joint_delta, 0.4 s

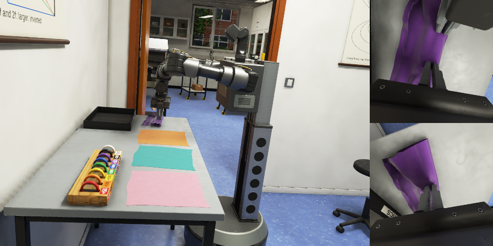R joints 103 20 -113 107 -56 7 90, 496 -85 41, 1 23 -97, -100 5 0, 6. L joints 100 9 -108 96 -60 9 86, 506 3 40, -1 -23 -97, -100 5 0, 6. Torso joints 689. Base. Camera 546 1766 464, -11 -96 -25, -99 9 9

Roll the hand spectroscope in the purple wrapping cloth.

R498503504525498487518502 L498505506530497487522502 B500500500
